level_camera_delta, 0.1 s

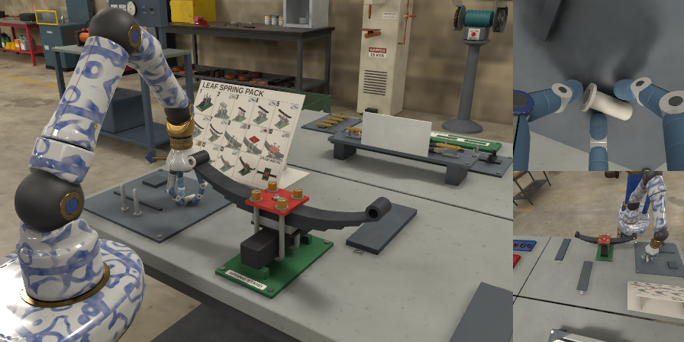R -204 554 1177, 0 100 -1, 60 1 80, 34, tips 0 -25 147, 22 13 147, -21 12 147. Base. Camera 1441, -1 38 93, 100 2 0

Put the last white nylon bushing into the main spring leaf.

R500500500500500500494t500505500i496498500m504497500 B500500500
